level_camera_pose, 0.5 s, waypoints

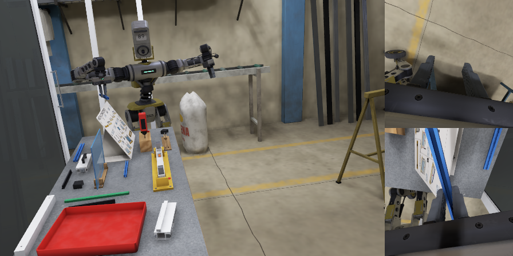R -594 380 2002, -1 100 -1, -87 -1 -50, 13. L 121 374 2377, 22 97 -12, 27 -18 -94, 50. Base. Camera 1436, -2 31 95, 100 8 0
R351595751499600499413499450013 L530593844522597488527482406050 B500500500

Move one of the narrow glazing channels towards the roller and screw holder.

R374605767500600500438499422000
